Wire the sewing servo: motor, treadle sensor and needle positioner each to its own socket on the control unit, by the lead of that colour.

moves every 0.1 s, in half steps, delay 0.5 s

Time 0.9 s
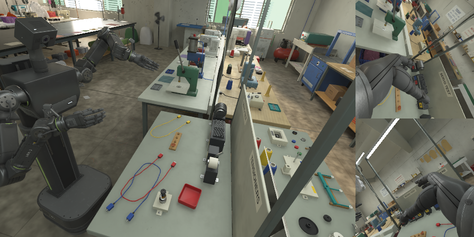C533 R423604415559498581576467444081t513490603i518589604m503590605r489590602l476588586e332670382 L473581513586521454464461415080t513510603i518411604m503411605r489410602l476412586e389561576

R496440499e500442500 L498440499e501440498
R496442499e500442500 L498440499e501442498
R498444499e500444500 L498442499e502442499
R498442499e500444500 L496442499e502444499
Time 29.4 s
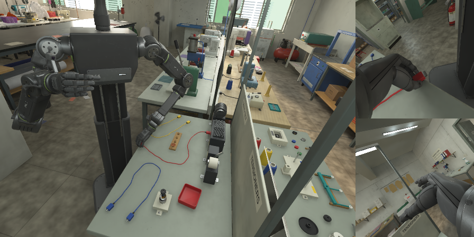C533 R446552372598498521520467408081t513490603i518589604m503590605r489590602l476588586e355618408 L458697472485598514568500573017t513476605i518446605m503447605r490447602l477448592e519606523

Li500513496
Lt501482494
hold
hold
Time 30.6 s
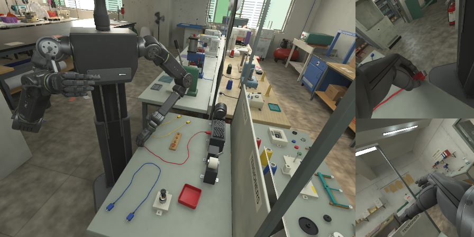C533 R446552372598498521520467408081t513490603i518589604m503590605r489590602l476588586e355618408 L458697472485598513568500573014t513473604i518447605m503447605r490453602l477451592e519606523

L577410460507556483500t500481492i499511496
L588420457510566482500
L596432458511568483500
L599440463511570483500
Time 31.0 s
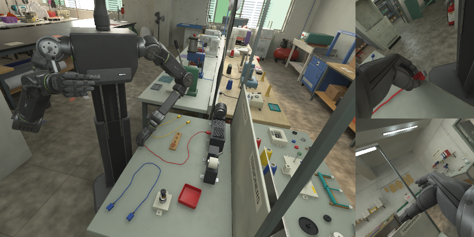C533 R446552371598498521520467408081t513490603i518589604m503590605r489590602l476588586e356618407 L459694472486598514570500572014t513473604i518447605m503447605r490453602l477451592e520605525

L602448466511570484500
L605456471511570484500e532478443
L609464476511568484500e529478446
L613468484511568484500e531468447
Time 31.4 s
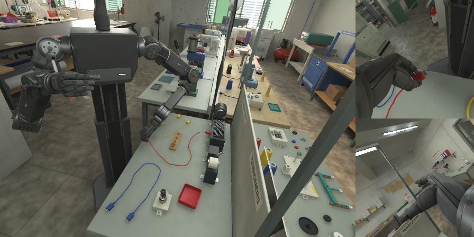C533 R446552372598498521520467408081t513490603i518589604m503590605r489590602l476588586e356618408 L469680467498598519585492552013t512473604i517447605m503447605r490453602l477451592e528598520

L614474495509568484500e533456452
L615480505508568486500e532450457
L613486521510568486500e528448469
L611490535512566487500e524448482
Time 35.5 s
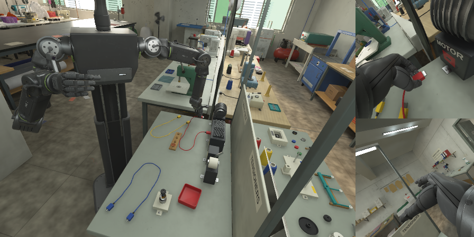C533 R446552372598498521520467408081t513490603i518589604m503590605r489590602l476588586e356618407 L561686548519598496477500403014t512474604i517447605m503447605r490453602l477451592e540571520

L534498491
L525498495
L516498496
L511498497
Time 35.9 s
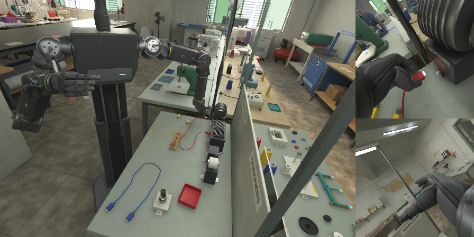C533 R446552372598498521520467408081t513490603i518589604m503590605r489590602l476588586e356618407 L568686547520598498473503404014t512474604i517447605m503447605r490453602l477451592e540572519

L509498498
L507498498
L507498498
L507498498
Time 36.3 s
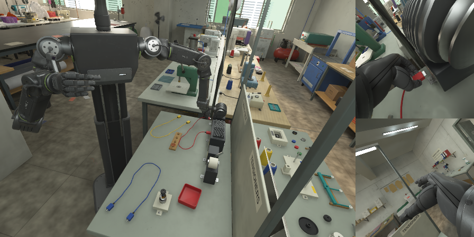C533 R446552372598498521520467408081t513490603i518589604m503590605r489590602l476588586e355618407 L575686545520598499472504404014t512474604i517447605m503447605r490453602l477451592e541573518

L505498497
hold
hold
hold
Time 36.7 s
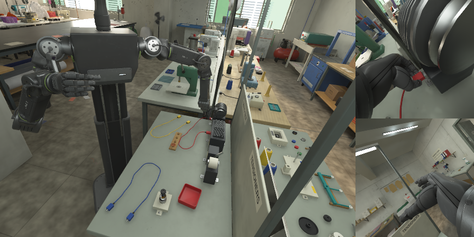C533 R446552372598498521520467408081t513490603i518589604m503590605r489590602l476588586e355618407 L577686544520598499472505404014t512474604i517447605m503447605r490453602l477451592e541574517

Lt505468485i500518493m501512494
L503500497t509455469i499527487m501517491
L504500495t510452463i499529485r501507497l500501500
L507500492m500518492
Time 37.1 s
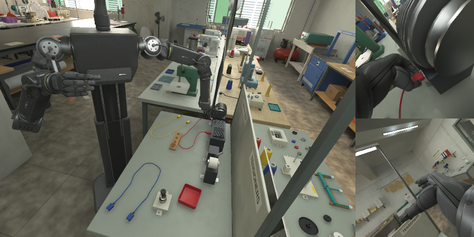C533 R446552372598498522520467408081t513490603i518589604m503590605r489590602l476588586e356618407 L578686544520598499472505404014t511473604i517447605m503447605r490453602l477451592e541574517

L511498491i498530484l500502500
L514498489t510453462m497519491
L518498489i498531484m496520491
L521500485
L523500486
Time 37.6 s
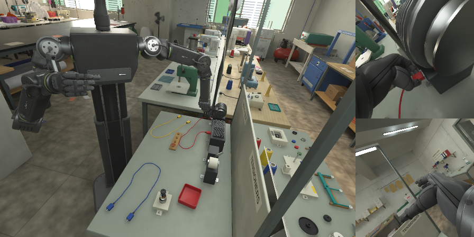C533 R446552372598498522520467408081t513490603i518589604m503590605r489590602l476588586e356618407 L578686544520598499472505404012t512471604i518447605m506447605r490452602l477451592e541574517

L520500487t510452462i499533483m504520491l500502500
L519500487
hold
hold
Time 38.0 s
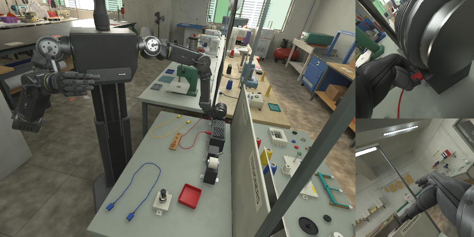C533 R445552372598498522520467408081t513490603i518589604m503590605r489590602l476588586e356618407 L579686543520598499472505404012t512471603i517446606m501447606r490453601l477453592e541574517

hold
L514500488t511454465r500506497
L511502493t510458473i499529487m498519491r500505498
L505502497t508463479i500525489m498517492r500504498
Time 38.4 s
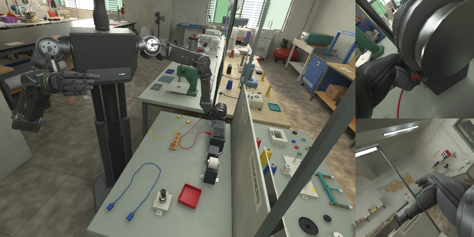C533 R445552373598498522520467408081t513490603i518589604m503590605r489590602l476588586e356618407 L580686543520598499472505404012t510471603i517446606m505446607r490453602l477454592e541575516

L499502502t508467483i500523491m500516493r501504499
L492502506t508468485i500522492m503515494
L488500505t508470486i503521492r501503499
L486500504t507471487i504519493m502514494
Lt506471488m501513495
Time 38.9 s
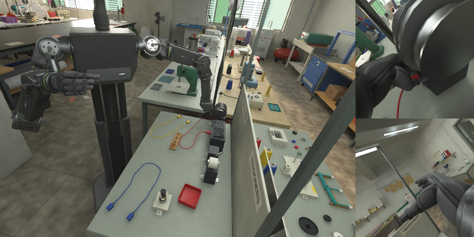C533 R445552372598498521520467408081t513490603i518589604m503590605r489590602l476588586e356618407 L580686543520598499472505404012t509471603i517445606m502446607r489452602l477455592e541575516

Lt505472488i500518494
hold
L493500502t504473489
Ll500501500
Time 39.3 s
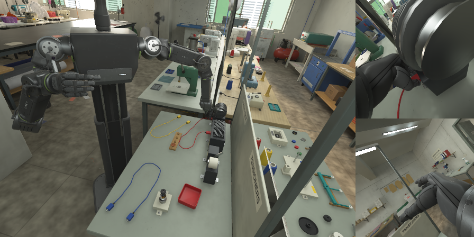C533 R446552371598498521520467408081t513490603i518589604m503590605r489590602l476588586e355618408 L580686543520598499472505404013t510472604i516446606m503447607r490453602l477455592e541574517

hold
Lt503473489m501512495
L495498503t502481493i499511496m500507496r499496501l499496501
Lt501497498i499500498m500498498r499490501l499488501
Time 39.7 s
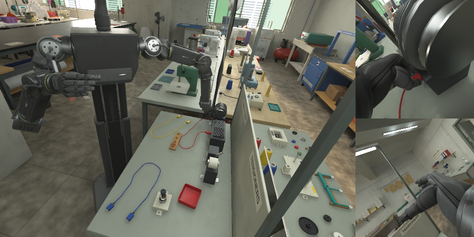C533 R446552372598498521520467408081t513490603i518589604m503590605r489590602l476588586e355618408 L579686544520598499472505404013t512473605i518446606m503447607r490454601l477455592e541574517

L495496503t500509499i499493499m500492498r500486501l500485500
Lt500510500i499492500m500491499r500489500
Lt500510500i500493500r500493500l501492499
L494492500t500505500i500497500m500497500l501495500
L482476503t500501500
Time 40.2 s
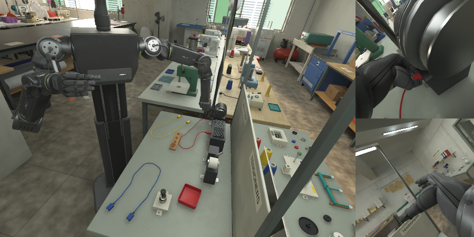C533 R446552372598498521520467408081t513490603i518589604m503590605r489590602l476588586e355618408 L579686544520598499472505404014t512473605i518446606m503447607r490452602l476453592e541574517

L465458506501496496500r500499500
L439448507505484489500
L416446502508470480500
L407458495511458472500
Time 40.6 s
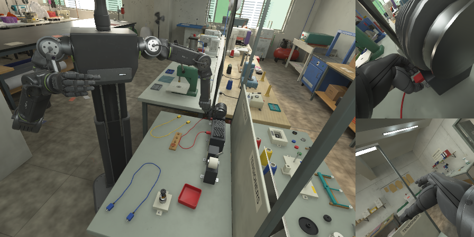C533 R446552372598498522520467408081t513490603i518589604m503590605r489590602l476588586e355618408 L578686544520598499472505404032t513483604i518438605m503438605r490439602l477439592e541574517

L407472489510448467500
L411486484505442468500
L414496480500440473500
L412502480496438478500
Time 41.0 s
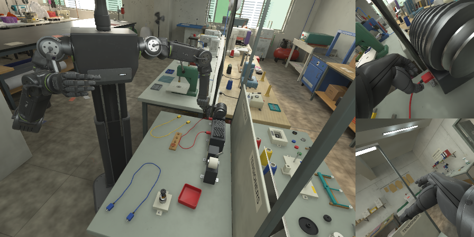C533 R446552372598498521520467408081t513490603i518589604m503590605r489590602l476588586e355618408 L573680545523597501476507403033t513483605i518438605m503438605r489438602l477436592e541568520

L412506480490438484500
L412510480486436492500
L413514482482436499500
L418522482477438506500
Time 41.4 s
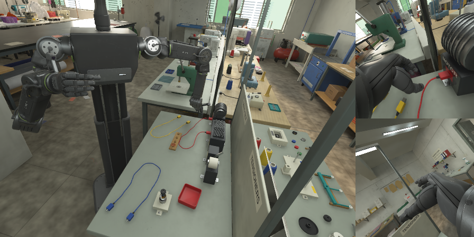C533 R446552372598498521520467408081t513490603i518589604m503590605r489590602l476588586e356618407 L559675543537592513505512401033t513483605i518438605m503438605r489438602l477436592e541566521

L424528483476440510500
L433528486480448513500
L447526488481458513500
L467518492489472509500
